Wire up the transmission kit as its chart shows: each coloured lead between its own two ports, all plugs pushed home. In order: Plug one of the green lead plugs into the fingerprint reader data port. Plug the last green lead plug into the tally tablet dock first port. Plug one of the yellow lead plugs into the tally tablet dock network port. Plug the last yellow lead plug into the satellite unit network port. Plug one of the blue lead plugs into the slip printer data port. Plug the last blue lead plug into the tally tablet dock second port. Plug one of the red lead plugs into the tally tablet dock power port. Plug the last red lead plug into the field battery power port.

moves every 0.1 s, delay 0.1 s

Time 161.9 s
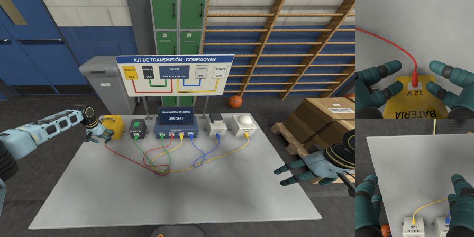C544 R604607292500600500400500498112t519434631i519566631m481567631r481434631e622555217 L390638349499600499400500503069t519544627i519458627m481458627r481542627e385561277

L498462453t500526509i500474509m500473509r500527509
L498463444i500482502m500482502r500518502
L499467439499499499500t500505499m500492499r500507499
L499472437
L499476436498498499500
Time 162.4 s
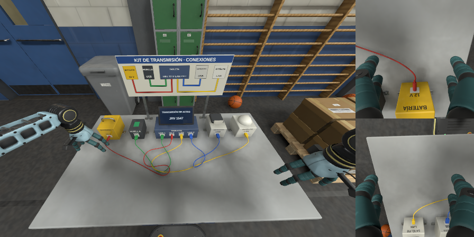C544 R604607292500600500400500498112t519434631i519566631m481567631r481434631e622555217 L389626329499600500400499503112t519565631i519434631m481434631r481565631e373555255

L499479435t500501500
L499480434498498499500
L499481433499498499500e496494435
Re499502500 L499482436e502498436
L499483440499498500500
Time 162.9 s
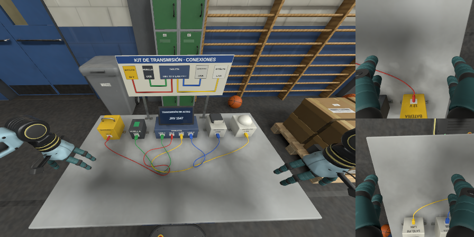C544 R604607292500600500400500498112t519434631i519566631m481567631r481434631e623556218 L389617303500600500400500500112t519566631i519434631m481434631r481566631e371552229

L500486450
L500490460
L500493474498499499500
hold
L500499494
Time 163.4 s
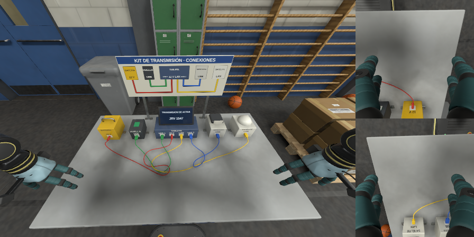C544 R604607292500600501400500498112t519434631i519566631m481567631r481434631e622556218 L389613288500600499400500498112t519566631i519434631m481434631r481566631e374553213

L500500498
hold
hold
hold
hold
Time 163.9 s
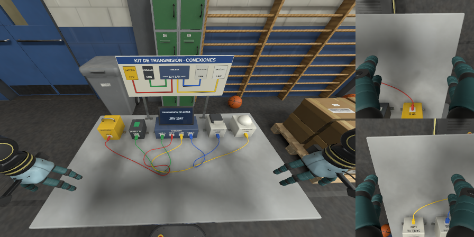C544 R604607292500600501400500498112t519434631i519566631m481567631r481434631e622556218 L389613287500600498400500498112t519566631i519434631m481434631r481566631e374552213

hold
hold
hold
hold
hold
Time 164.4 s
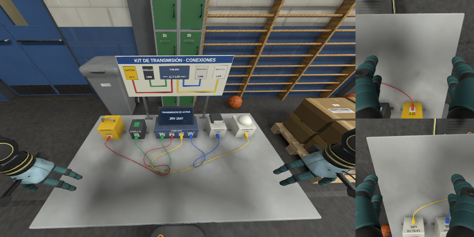C544 R604607292500600501400500498112t519434631i519566631m481567631r481434631e622556218 L389613287500600498400500498112t519566631i519434631m481434631r481566631e374552213

done
